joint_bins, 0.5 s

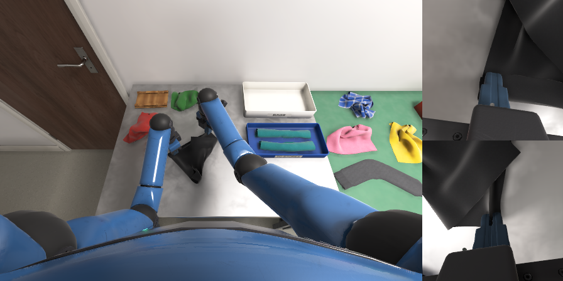R joints -24 35 60 0 -95 -116, 585 14 28, 0 0 -100, 64 77 0, 2. L joints -6 8 98 2 -105 -45, 480 166 15, 1 -4 -100, -79 -62 2, 0. Torso joints 726. Base. Head 0 60. Camera 96 0 785, 50 0 -87, 0 -100 0

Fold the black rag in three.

133 128 128 127 128 144 0 128 128 128 128 128 128 0 128 128 128 128 128 128
